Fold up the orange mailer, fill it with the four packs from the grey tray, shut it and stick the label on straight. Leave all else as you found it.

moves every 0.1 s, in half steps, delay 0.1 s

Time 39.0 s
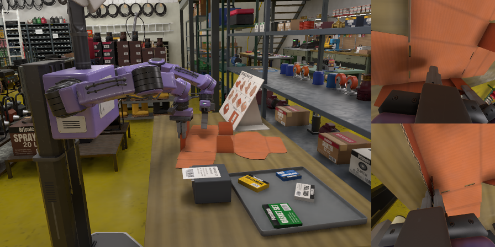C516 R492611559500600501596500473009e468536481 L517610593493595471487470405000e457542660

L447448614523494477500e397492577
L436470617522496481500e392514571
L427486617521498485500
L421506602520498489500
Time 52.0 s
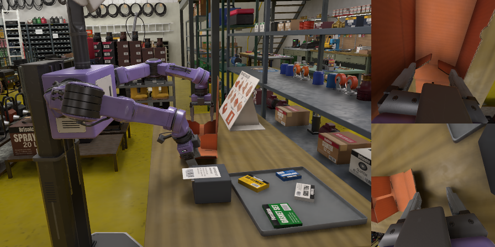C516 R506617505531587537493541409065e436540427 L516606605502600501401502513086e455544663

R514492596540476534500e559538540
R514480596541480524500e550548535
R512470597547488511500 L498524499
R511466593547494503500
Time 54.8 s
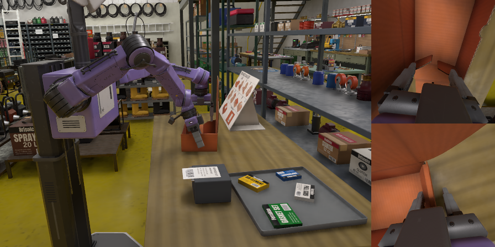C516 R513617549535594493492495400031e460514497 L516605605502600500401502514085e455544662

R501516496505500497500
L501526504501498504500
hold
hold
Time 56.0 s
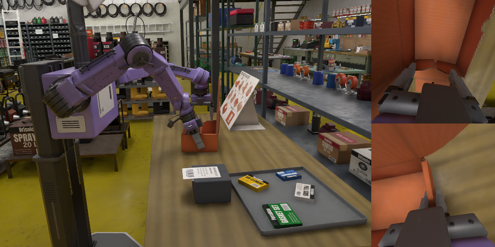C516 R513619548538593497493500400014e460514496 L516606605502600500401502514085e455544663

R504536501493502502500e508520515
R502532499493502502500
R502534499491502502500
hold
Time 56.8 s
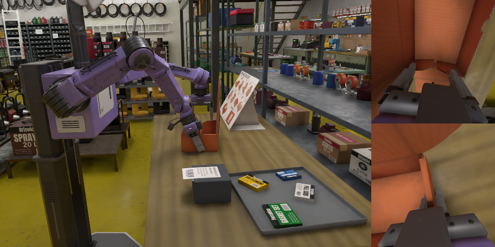C516 R512622548537593495492498400014e461516497 L516606605502600500401502514085e455544662

R506522502498502499490 L490510512500494506481
R505512504502502501500 L479494521500488506500
R505510505502502499500 L481474532499476504500
R505508505502502499500 L492452541499464502500e470484525
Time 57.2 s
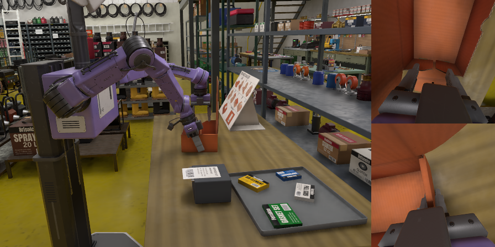C516 R512622548537593496492499400013e461515497 L515606606501600500401501511066e454544664

L507454562499440502500e471484523
R503506503 L515472585499418502500e468488524
L519490603499402502500e463498529
R503506503501500498500 L518502613500396500500
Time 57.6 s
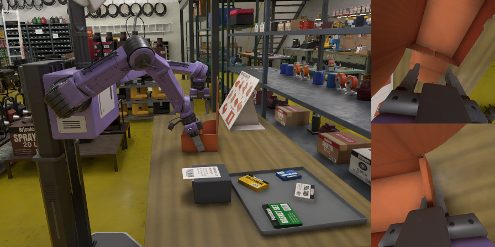C516 R513622549537593497492500400013e460515497 L514599616500600500402500480066e448541668

L515510615500394500500
L513518614500396500500
L511524615500396500500
L511532615501400502500
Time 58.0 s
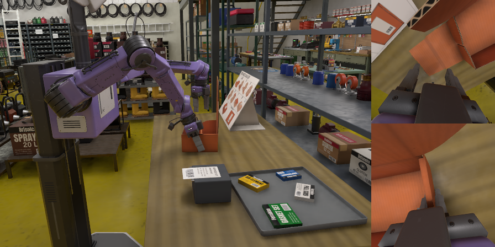C516 R513622549537593497492500400013e460515497 L517599635501600499432500427066e442541673

L510550611502414501500
L510566603502432501500e489524509
L508584583500454500500
L505590562500470500500
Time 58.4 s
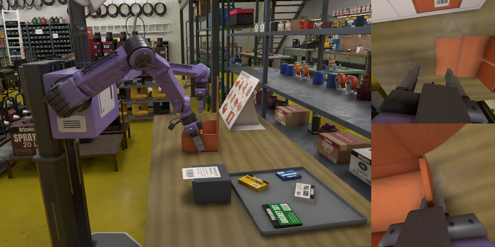C516 R513622549537593497492500400013e460515497 L519607654500600500478500402066e438543675

L503586534
L501574511501494498500
L500554494
L499536487
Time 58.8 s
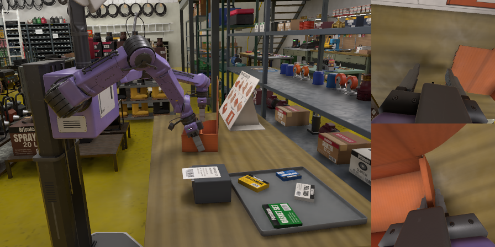C516 R513622549537593497492500400013e460515497 L519621662500600500492500400066e439547675

L499520481
L500510477
L498510477
hold
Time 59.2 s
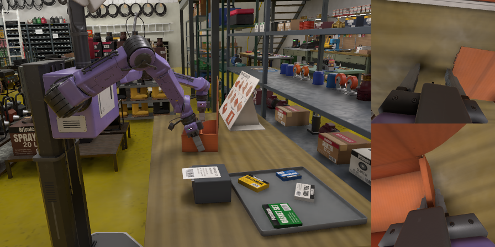C516 R513622549537593497492500400013e461515497 L519625660501600500492500400066e439548675

L499510487
R502506501
hold
L501510488
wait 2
L501504488496500501500
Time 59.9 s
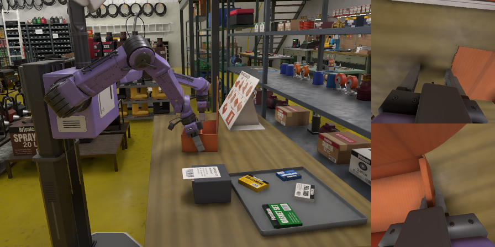C516 R513622549537593497492500400013e461515497 L519625660501600500492500400064e439548675

R503506503 L501498488492500498500
L501494488485500485500
L502490486479498473500
L502486486473496463500
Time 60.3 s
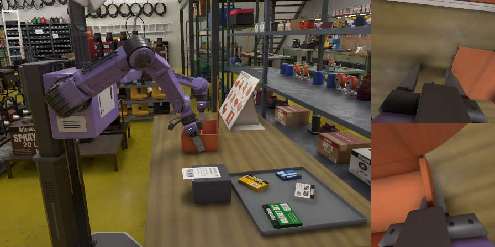C516 R513622548537593496492499400013e460515497 L519624659504600496492497400065e438548675

L503484482470496460500
L502482480465496463500
L501480473460496472500
L498476462452498486500
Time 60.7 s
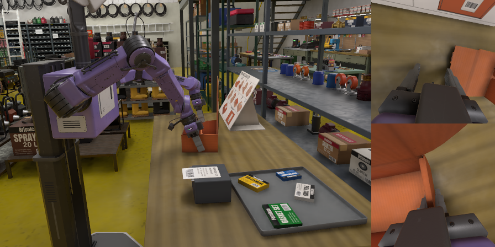C516 R513622548537593497492500400013e460515496 L519622658526595481493482402064e426550681

L498476449449502504500
L495482430448510523500
L494490411452518538500
L496492405461524543500e588498469
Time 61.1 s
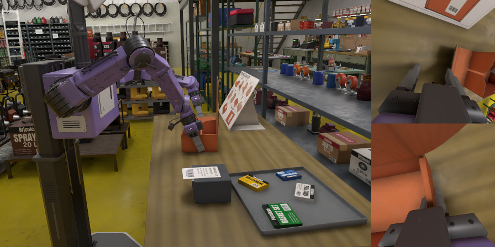C516 R513622548537593497492500400013e461515496 L518618650522586455493455411066e423551682

L496490405468526541500e590502463
L496480403465522529500e568506465
L494472403457514519500e544510477
L493466409454506510500e520512489
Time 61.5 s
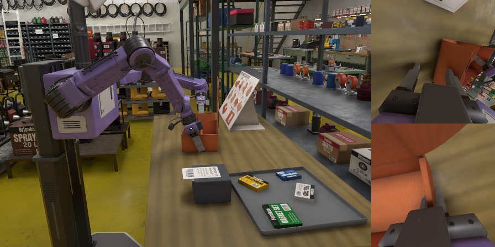C516 R513622548536593497491500400013e460515497 L517615634497576436494436424066e437551676

L494468413459502505500e510512494
L494472419
L495478424496500501500
L495480428519500499500
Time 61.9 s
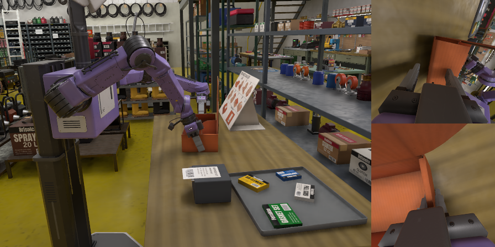C516 R513622548536593497492500400013e460515497 L516610620494561421495421439066e440552675

L496480434538500498500
L496484441555500495500
L496488449566500494500
L499496454573500494500e540450468
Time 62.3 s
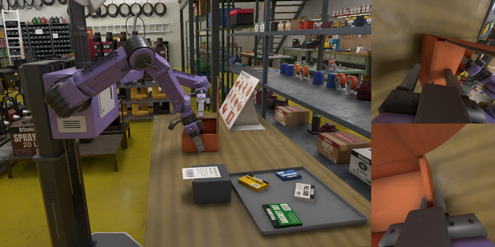C516 R513622549537593497492500400013e461515497 L515607609495578437494437423066e441548674

L499502458575500492500e555450453
L503516468576498490500
L507530481572498487500
L514542502563496476500
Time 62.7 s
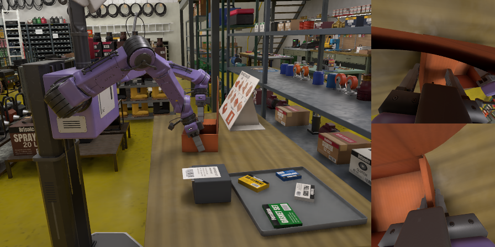C516 R513622549536593497492500400013e460515497 L515607602499597476492476403066e449539667

L521550522550498462500
L519552537533500451500e487508515
L513546541517502447500
L506530531507502460500
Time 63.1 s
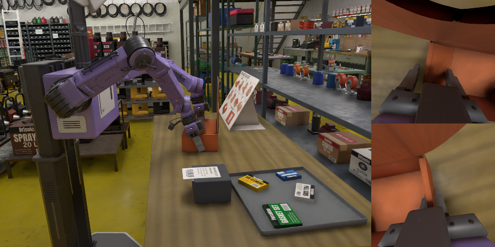C516 R513622549536593497492500400013e460515497 L518615605520598504492506400066e454535662

hold
hold
hold
hold
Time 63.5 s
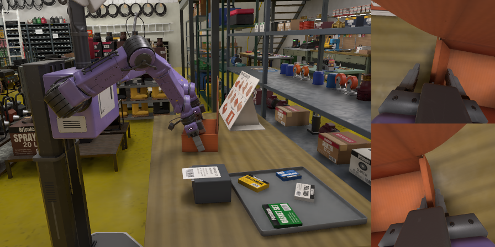C516 R513622549536593497492500400013e461515497 L518618608533594506492509401066e450538666

L502504501494500498460
L502506499491500495460
L501508498487500494460
L502510507488500492490
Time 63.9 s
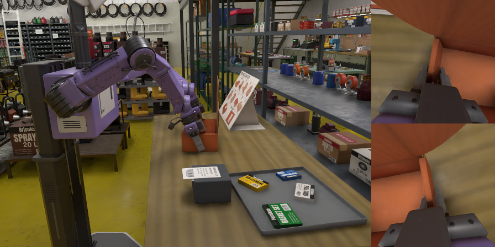C516 R513622550536593497492500400013e460515497 L518618607535594501492504400027e449538667

L501510502493500494490
L501510498499500496493
L500510500502500499493
L500510500502500501493
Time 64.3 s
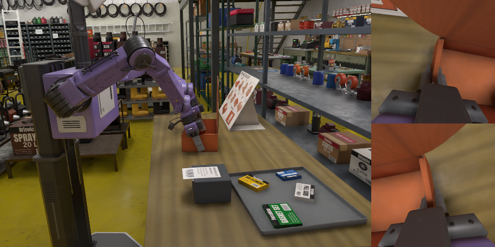C516 R513622549536593497492500400013e461515497 L518618607538593496492499400014e446540670

hold
L500510500501500502493
L500510500499500502494
L501510498499500502494
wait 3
L501512498500500500508
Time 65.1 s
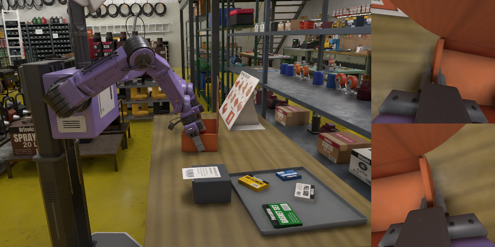C516 R513622549536593497492500400013e461515496 L518618608538593497492500400012e446540670

L501516498
L501520498
L500526500499500502500
L500534500501500502508
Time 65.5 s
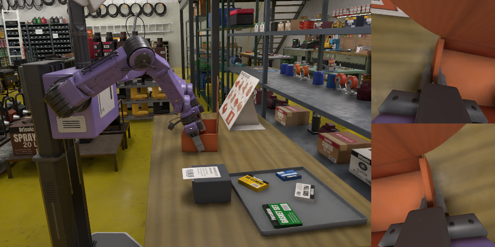C516 R513622549536593497492500400013e461515497 L518619607538592497492500400014e446540669

L501540502503500503500
L503538503506500502500
L503536505506500500500
L502534507508500500500
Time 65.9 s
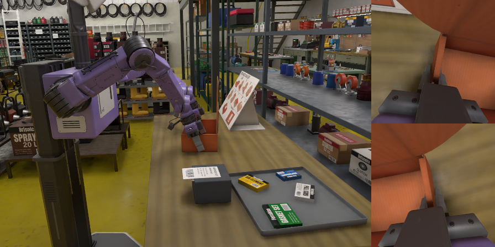C516 R512622549536593497492500400013e461516496 L518622607538593498492501400014e447540669

L502536507
L502536507
hold
hold
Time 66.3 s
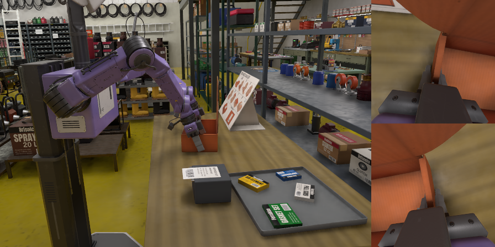C516 R512622549536593497492500400013e461516497 L518622608537593499492503400014e448540668

hold
hold
R506506502499500498520 L505534505505498497519
hold
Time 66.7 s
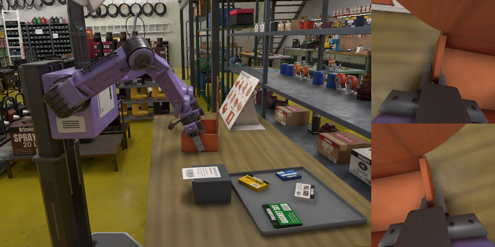C516 R512622549536593497492500400014e461516497 L518622608537593499492503400016e448540668

hold
hold
R504512499496500499500 L505528505504498495500
R505518495489500501500 L505522505505498495500
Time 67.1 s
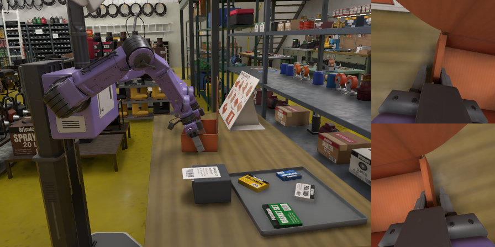C516 R513622549537593497492500400033e461515497 L517623608536593501492504400033e449540667

R507524491483500501500 L506522508510500494500
R505528489481500501500 L507528510512500493500
R507528491484500499500 L507530510512500493500
L506532510510498494500
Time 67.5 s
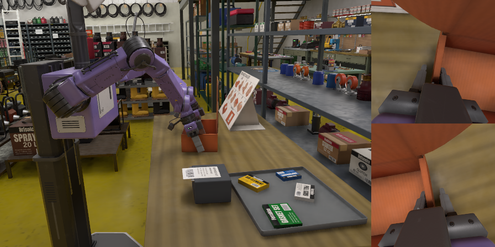C516 R512622547536593489492492401033e461516500 L518622609536593504491508401033e450539667

L506532508
R507528498
hold
hold
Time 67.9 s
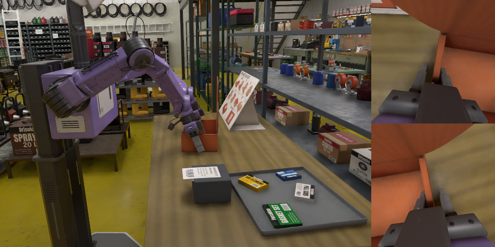C516 R512622547536593488492490401033e461517501 L518622609537593505491509401033e450539666

R508512502505500497500e502500494 L504514501497498497500e494512507
R508492509511500497500e498488479 L503496497490498497500e483510516
R509464511516500496500e490474468 L504466495486498498500
R507432510514500496500e481462465 L504434493487498496500
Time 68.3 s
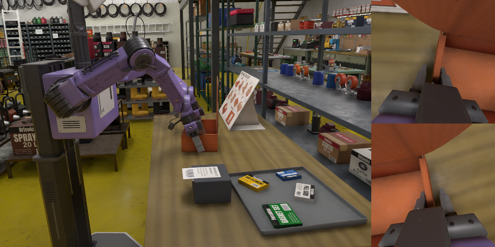C516 R513622548536593491492494401033e461516499 L517622608536593502491506401033e449540667

R500404506509500496500e474452461 L500404494
R490394499506500500500e471450454 L492394498494500500500
R470402489512498510500 L471402515491500510500
R446418478517498519500 L449418531485502523500
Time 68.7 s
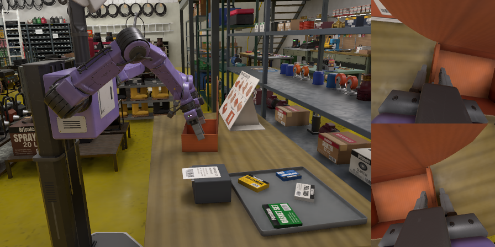C516 R512606549537593497492500400033e457509492 L517606608537593497492500400033e444537671

R422430467523498529500 L429430546482502532500
R411438462524498532500e465490380 L419438550482502534500
R431456472518498524500 L438458536486502527500
R463478485511498513500 L466480517
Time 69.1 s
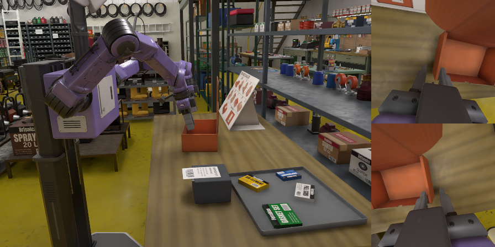C516 R500594543523597510492512401033e451503475 L506594615521597487492489401033e433538677

L490496506
hold
hold
hold
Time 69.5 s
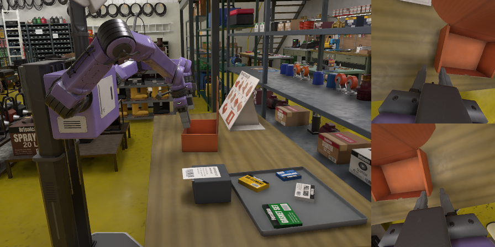C516 R498592542519597512492514401033e449504469 L504593617516598485492486401033e430539678

hold
hold
R498502499 L498500499
R496502499 L496498501
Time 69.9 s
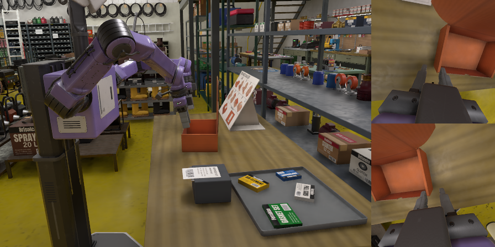C516 R497592542519597512492514401033e449504469 L503593617516598485492486401033e430539678

hold
hold
hold
hold
R486500452499508504500 L494492484498506499500
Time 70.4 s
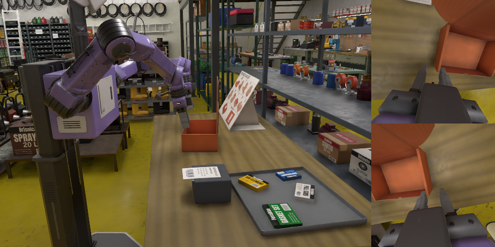C516 R497592542519597512492514401033e449504469 L503592617516598485492486401033e429539679

R471498404498518506500e456490427 L486482469498512501500
R459496366500524506500e435492398 L479474457498518501500
R454498354500526506500e425500391 L478472452498518501500
R455500352500526506500e416510393 L480472453498518501500
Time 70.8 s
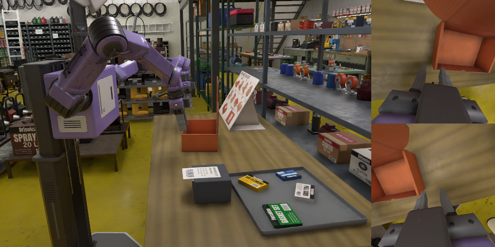C516 R494592530518598511484513402033e443502459 L501590613515597483487485402033e430537678

R456500356498526508500e409520397 L480474455497518503500
R457498359498526508500e404530400 L479474457497520503500
R456498356498526508500e398542405 L480474455497520503500
R454498354498528508500e395572400 L480472455497518503500
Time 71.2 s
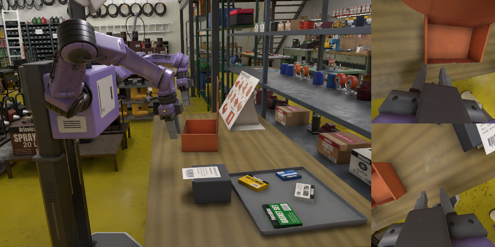C516 R486591505516598508469513406033e428505441 L498585605512597480476483404033e433534676

R454500354498528508500e397622394 L480472455497518503500
R456500356498526508500e399680394 L480472455498518501500
R455500358497526510500e409726416 L480474455498520501500
R457502359497526510500e417740449 L480474455497518503500
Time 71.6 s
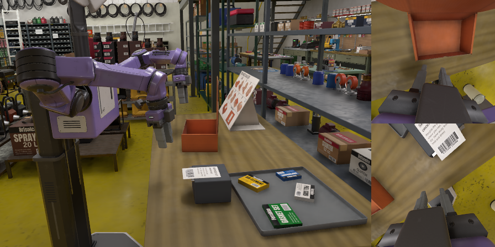C516 R479591480513599506454512412033e409524422 L494580597508597478466481408033e436531674

R458502355496526507500e421704486 L479474457497518503500
R457502351496528507500e423644509 L481474457497518503500
R454500348495528509500 L480474459497518503500
R453498350495528509500 L479472457497518503500e520482481
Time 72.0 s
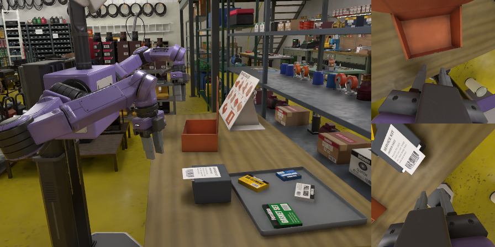C516 R472591457510599505441510420033e396561416 L491576590504597476457480412033e439527671

R453500351495528509500 L477474456497520503500
R455500352495526509500e447520512 L480474455496520501500
R455498352496526507500e454494508 L480472455496518501500
R454496354498526508500e462480504 L479472457498518501500
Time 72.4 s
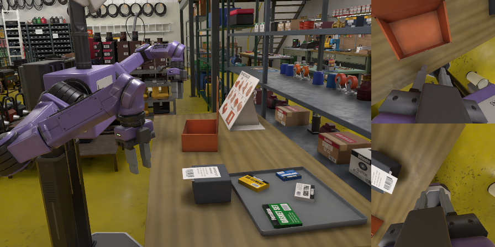C516 R464591432506600502429506430033e385570419 L487571582499597474447477418033e442524667

R454496354498528508500e468478501 L479472457497518503500
R454496354498528508500e482476499 L479474457497520503500
R456498361498526508500e490478497 L481476457497518503500
R470498402496518505500 L487482471498512501500
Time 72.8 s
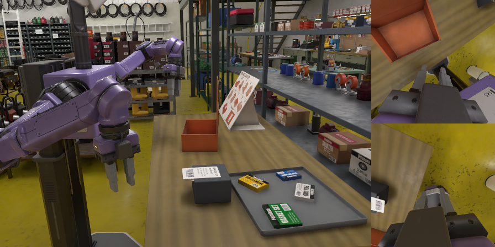C516 R457590407503600502419503442033e379567420 L484567574495596472439475425033e446521663

R484498448 L494490486
hold
hold
hold
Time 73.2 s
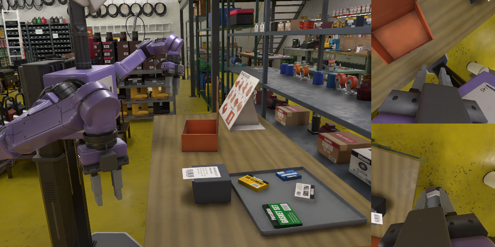C516 R453590394500600500414501449033e379565420 L482564571493596472435474428033e447519661

hold
B501500497
R498500499 B503500489
B507500477
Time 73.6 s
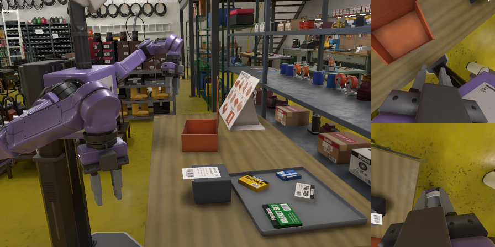C516 R453590394500600500414500449033e379565420 L482564570493596472435474429033e447519660

L501500498 B511500464
R499502498 B514499452
B517499443
B519499436
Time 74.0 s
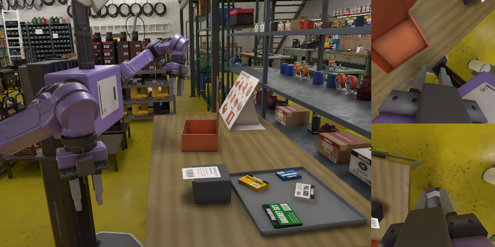C516 R441590388500600500410500457033e370565420 L488564560491596472428474435033e462519653

R498500499 L501500498 B521499430
B523498424
B524498422
R499502498 B523498423
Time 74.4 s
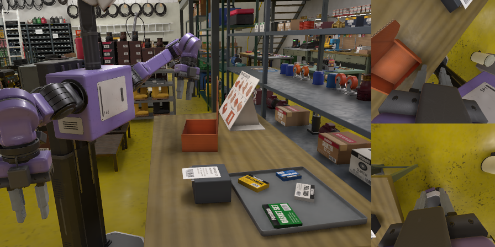C516 R415590378500600500403500477033e352565425 L496564537485596475416474452033e490519633

L498500499500502500500 B522498425
B522498428
B520499434
B518499442
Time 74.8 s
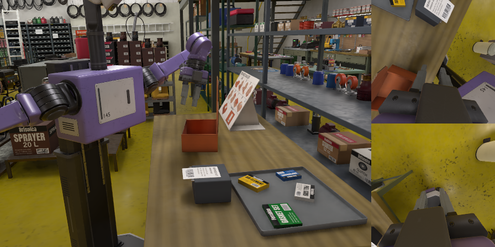C516 R384590374500600500400500500033e334565434 L500564510480596479407474472033e516519605

R502500501 B515499449
B512499459
B508499471
R502498501 L501500504500498500500 B505499484
